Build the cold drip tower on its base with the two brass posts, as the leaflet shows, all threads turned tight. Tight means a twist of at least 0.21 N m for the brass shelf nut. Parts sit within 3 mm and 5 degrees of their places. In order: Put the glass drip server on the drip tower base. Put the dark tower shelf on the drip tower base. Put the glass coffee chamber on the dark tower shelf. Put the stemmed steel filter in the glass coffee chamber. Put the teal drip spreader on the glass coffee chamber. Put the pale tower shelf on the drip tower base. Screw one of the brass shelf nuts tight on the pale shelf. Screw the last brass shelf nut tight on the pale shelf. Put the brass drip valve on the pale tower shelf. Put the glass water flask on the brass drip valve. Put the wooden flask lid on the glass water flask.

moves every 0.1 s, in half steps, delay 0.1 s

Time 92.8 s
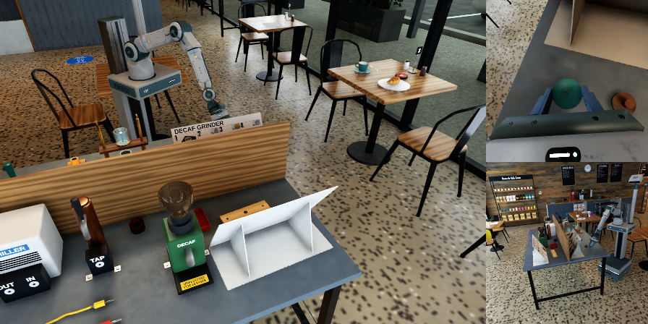C536 R470721617537584460428499431056e416603682

R404446474e442434476
R404448476e436436476
R404446476
R404446478500502500500
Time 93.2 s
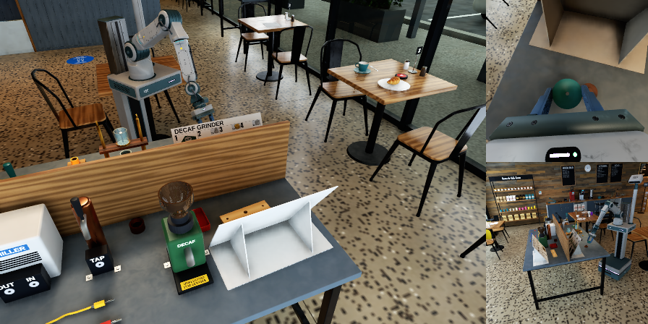C536 R451710612537584460427499431056e405589678

R404446480
R404446482
R404446482
R402446482502502500500
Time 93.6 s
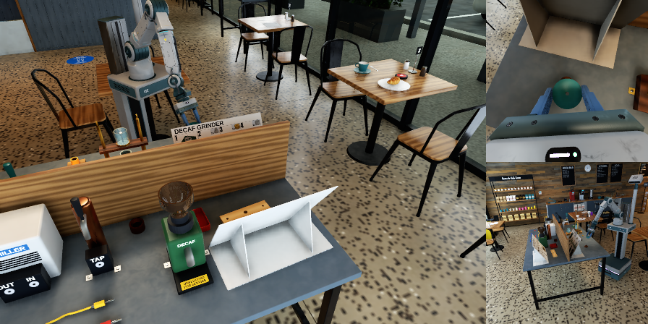C536 R431698608537584460427499432056e391577675

R404446482
R404446480500502500500
R404448476500504500500
R408452472500506500500
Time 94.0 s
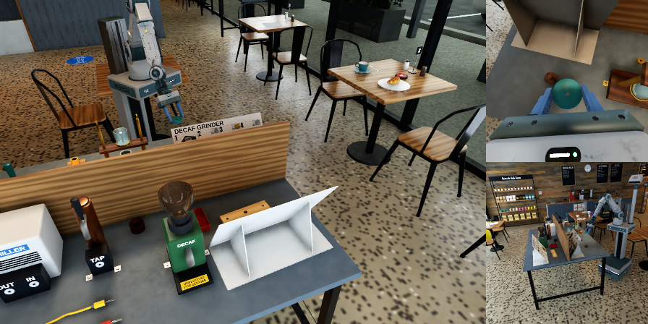C536 R411687604536584459426499433056e372567673

R410454466500506500500e430474506
R412458462500508500500e476480520
R412458456502510502500e500484520
R412460446502514502500e502492512
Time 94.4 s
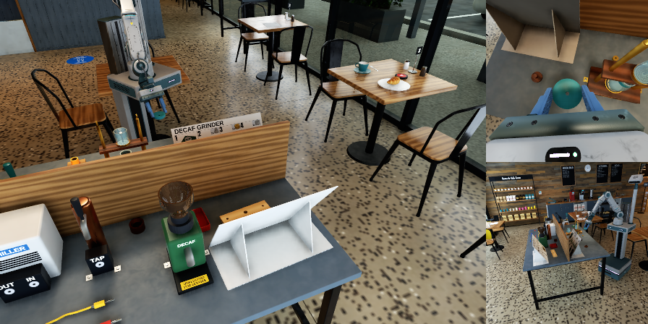C536 R393678596534584458422500437056e357561674

R412462436500516500500
R416468428500520500500
R420470424500522500500
R422478420500522500500
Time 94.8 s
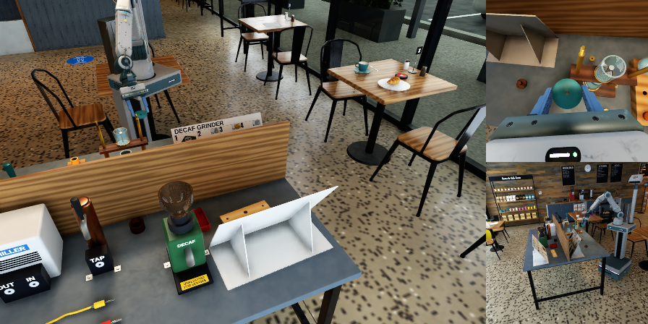C536 R375671583528584455415500447056e357561674

R422482418498524500500
R432498428498524502500
R448514444498524502500
R470518466500516500500
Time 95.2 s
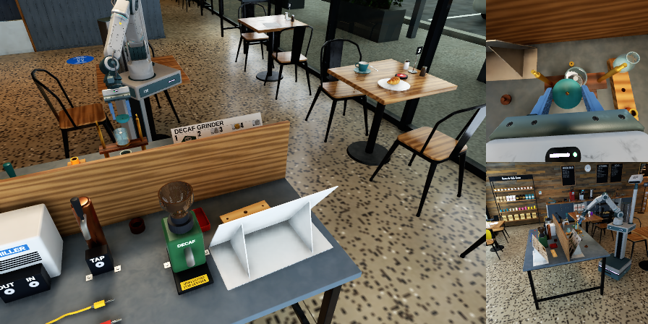C536 R361669567520585450408499462056e359566668

R486508486
hold
hold
hold
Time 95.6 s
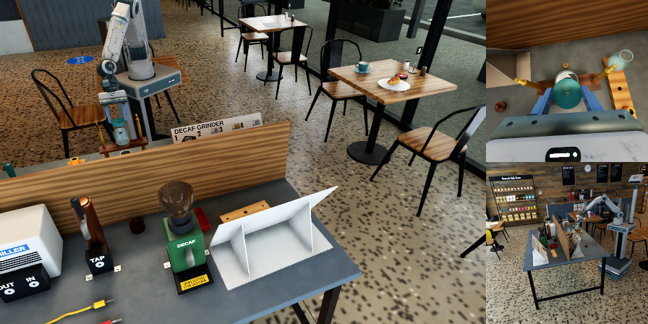C536 R358670564518584449406500467056e359569664

hold
R504504486
R510508472
R512512464498500502500
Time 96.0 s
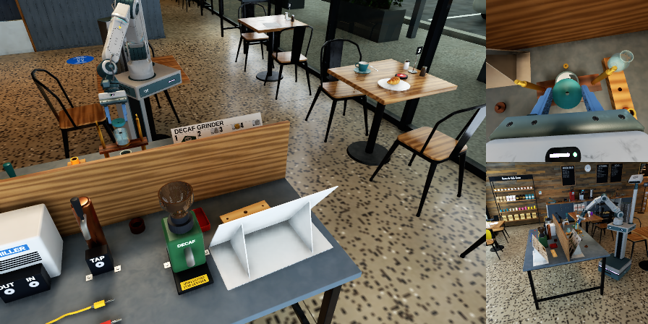C536 R359671563518584449406500466056e360570664

R512510468
R506510482
R504512492
R500516498
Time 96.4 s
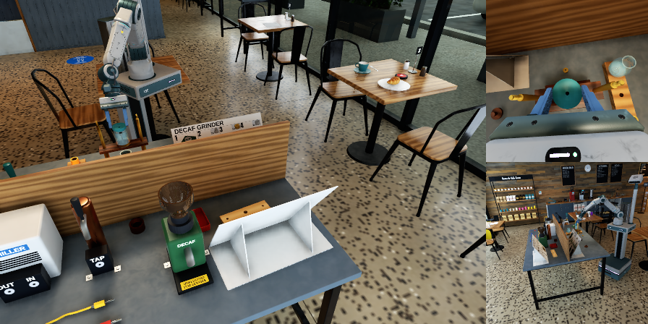C536 R360673557517584449406498467056e362575660

R500518500
R498514500
hold
hold
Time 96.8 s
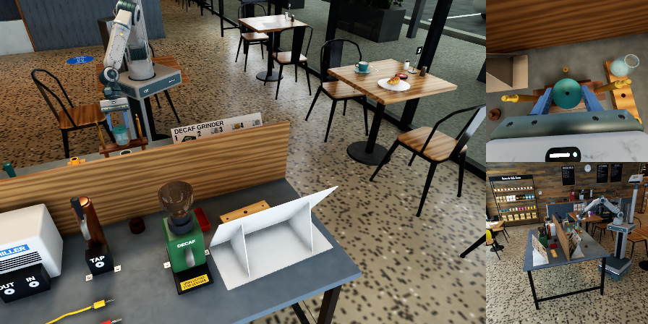C536 R360676557517584449406499466056e361576658

hold
R500502500500500500518
hold
hold
hold
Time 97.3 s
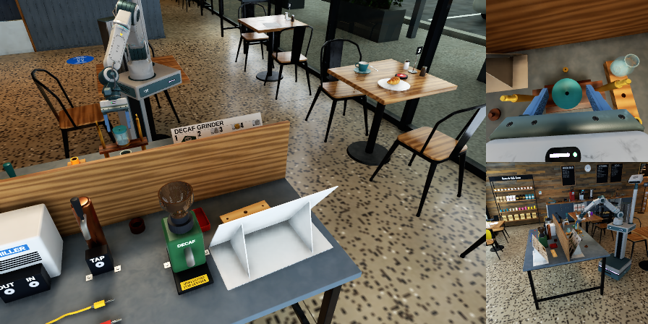C536 R360676557517584449406499467074e361576658

hold
hold
R500474500500502500500
R500448504500504500500
R492434520490510498500
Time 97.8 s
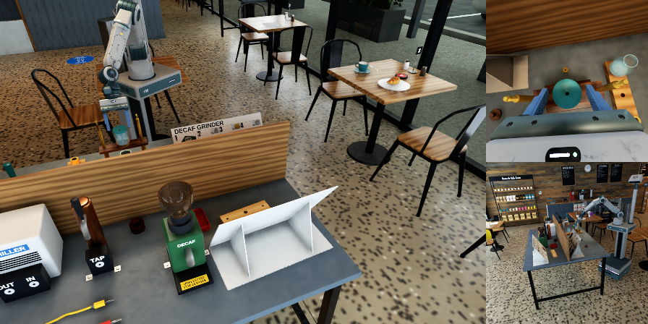C536 R360673557517584448406499467074e362576659

R482442538482516494500
R472448546478520494500
R472454546478522494514
R476462542484526498500e430452552
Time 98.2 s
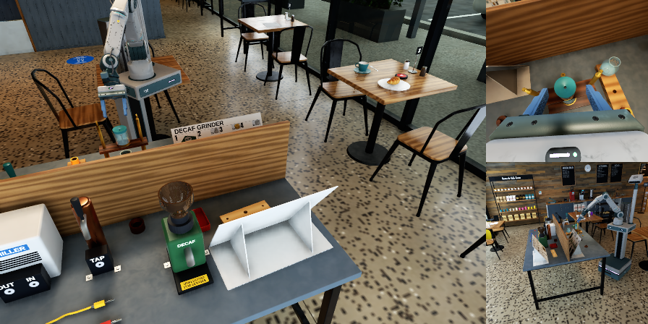C536 R357661564513576437402499478077e357565669

R474466536490532500500e452466544
R480468528496536500500e486476536
R484474524500536500500e504484528
R484476526504538500500
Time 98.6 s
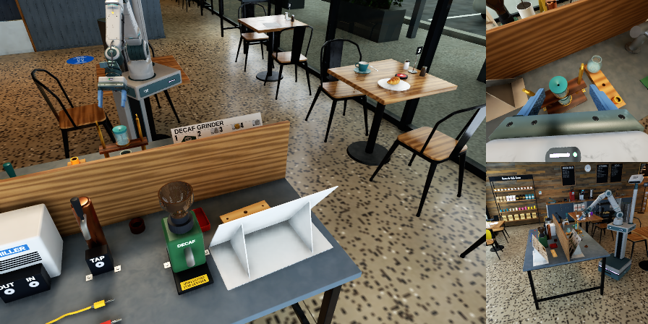C536 R352654571499571430400499500088e347557678

R484474530508538498500
R484476542514532496500
R490480556524522494500
R494484560528514492500
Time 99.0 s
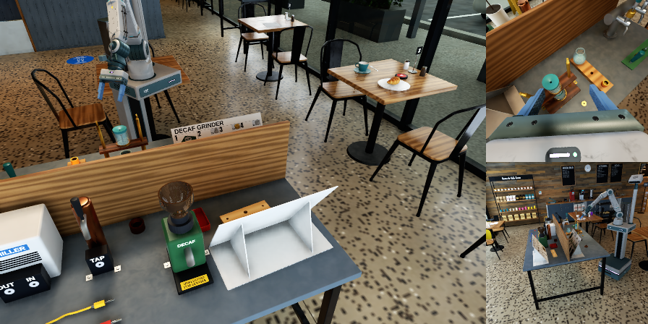C536 R349649578483576438403499524088e345554684

R498490550524508492500
R500496532516506494500
R502500514
hold
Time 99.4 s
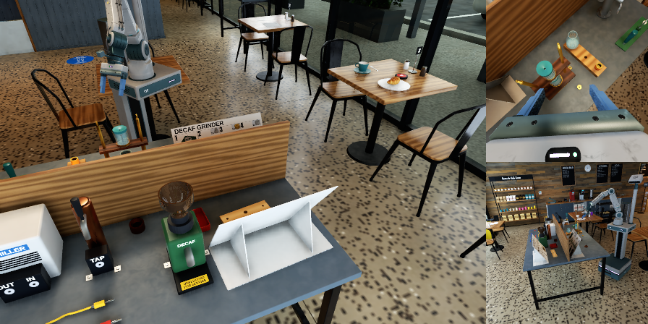C536 R348647587484585450405499530088e340551689

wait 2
B501500502
B504500508
B507500517
B511500527
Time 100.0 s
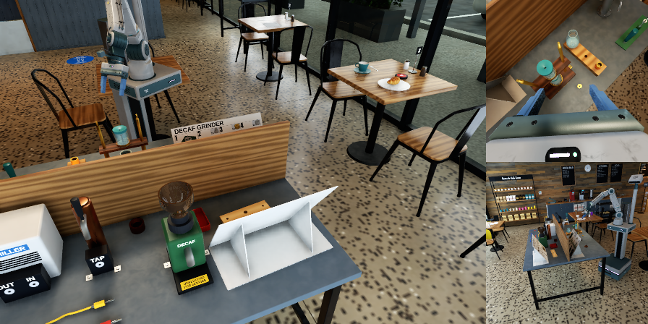C536 R349647587484585450404499530088e341551688

R502500500 B515500535
R502500500 B519501543
R504500500 B522501550
B525501557
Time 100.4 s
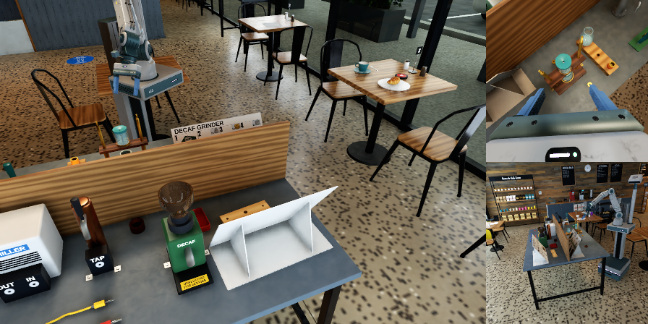C536 R368647586489585449402499521088e350551686

B528502562
B531502569
R502500500 B534502574
R502500500500498502500 B536502577
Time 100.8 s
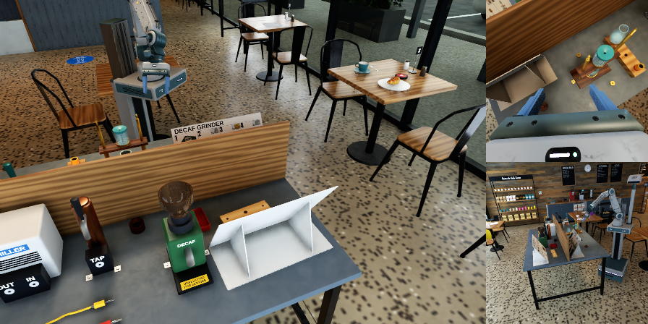C536 R403647589498585448400499503088e368551685

R502500500 B537503583
R502500502 B538503586
B539503588
B539504587
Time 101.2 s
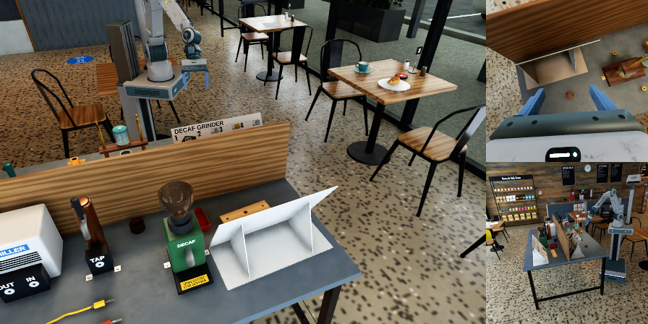C536 R448647602509585449402498479088e391551687

B539504589
B539504587
B539504584
B538503582
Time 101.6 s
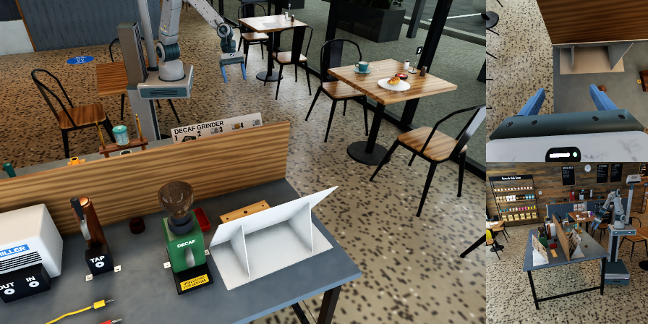C536 R492647628522585453410498456088e416551696

B536503579
B534503575
B532503572
B530503565
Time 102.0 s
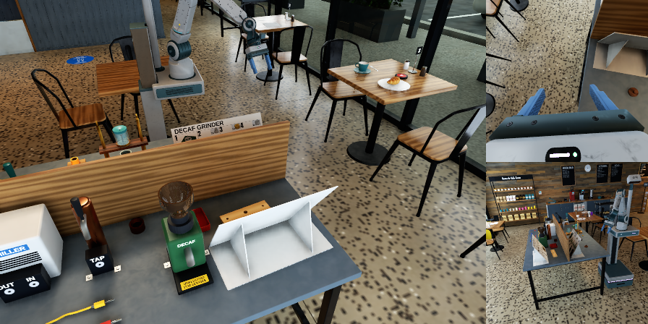C536 R525647661532585459423498436088e435551710

B527502558
B524502551
R498498498 B521502544
B517501538
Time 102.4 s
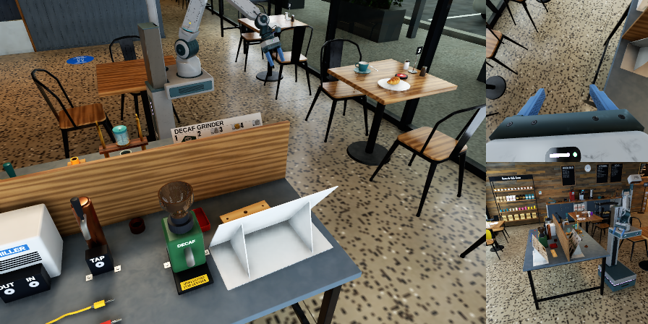C536 R545647691539585465435498424088e448551723

R500500498 B513501530
B510501522
R498500496502502500500 B506501516
hold
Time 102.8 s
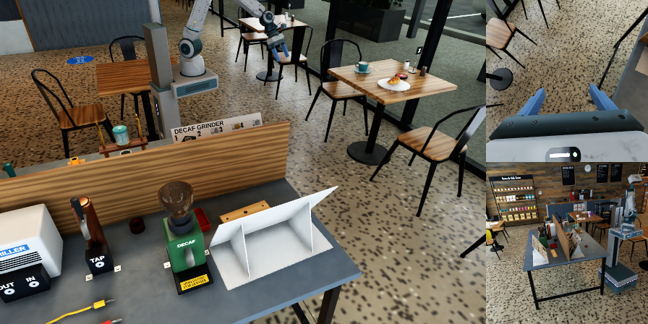C536 R553647706542585469443498418088e454551730

B503501500
B506501495
B512501488
B516501481
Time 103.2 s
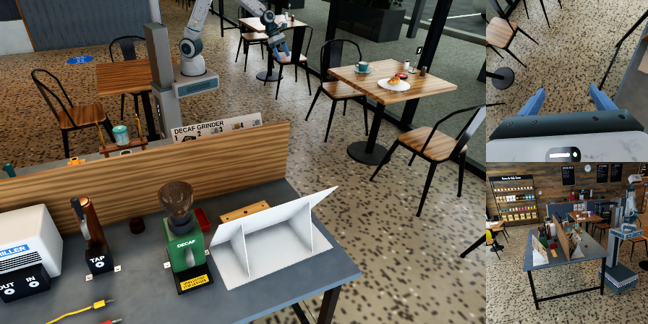C536 R554647708542586470442499418088e455551731

B521500474
R500500498 B526500467
B531500461
B535499455
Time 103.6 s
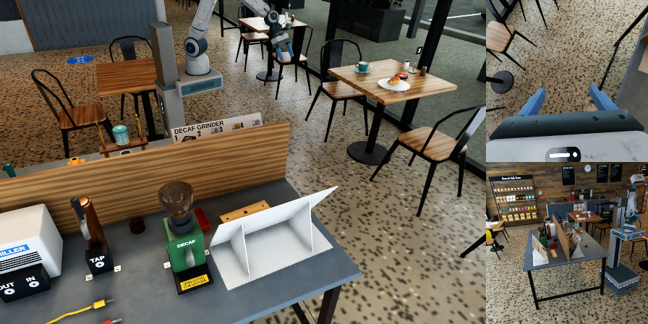C536 R559647705540586468439499421088e462551733

B539498449
R500500498 B543498444
B547497442
B551496438
